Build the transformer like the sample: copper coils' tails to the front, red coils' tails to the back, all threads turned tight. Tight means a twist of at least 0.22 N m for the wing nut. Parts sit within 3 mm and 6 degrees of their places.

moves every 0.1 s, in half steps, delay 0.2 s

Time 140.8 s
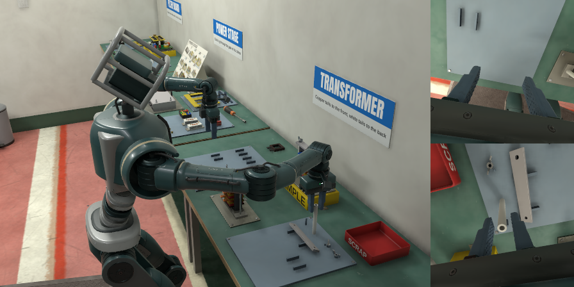C525 R578717570500600501406500466028e527657515 L489698687500600499535500406067e421648717

R500498500500500500472
hold
hold
hold
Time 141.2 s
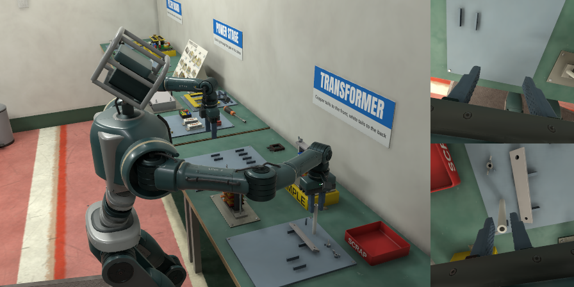C525 R578717570500600501406500466021e527657515 L489698687500600499535500406067e421648717

hold
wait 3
R500480500
R501456502
R499434503
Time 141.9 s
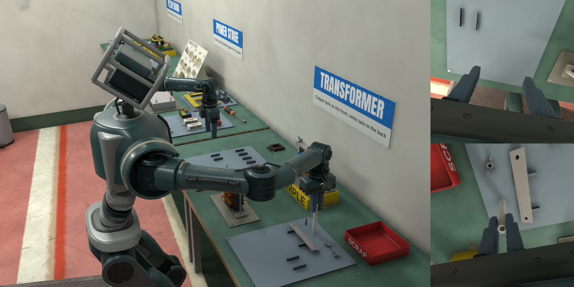C525 R578717570500600501406500466012e527657515 L489698687500600499535500406067e421648717

R493422503
R465422515
R436432528
R418442537
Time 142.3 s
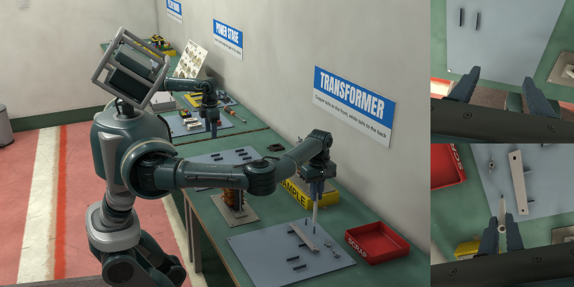C525 R578704570500600501406500465012e527652514 L489698687500600499535500406067e421648717

R412452540e495472491
R407458542e496470500
R407462544
R406462544
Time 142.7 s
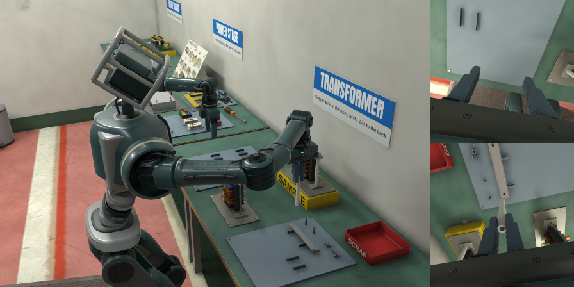C525 R561690578501600501406501465012e525645512 L489698687500600499535500406067e421648717

R406460544
R407464542
R407466542
R409470543
